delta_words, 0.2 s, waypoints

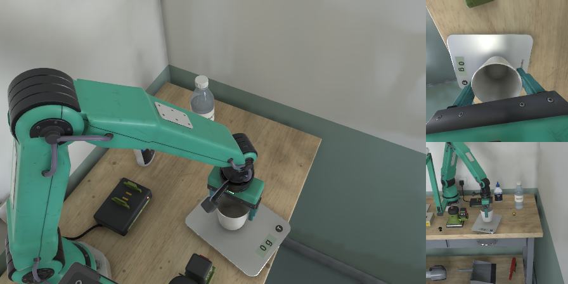R 48 737 372, 0 100 0, -89 0 45, 84. Camera 828, 0 80 60, 100 0 0

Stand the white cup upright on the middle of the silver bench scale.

R down 12 tipaway 0 close 4
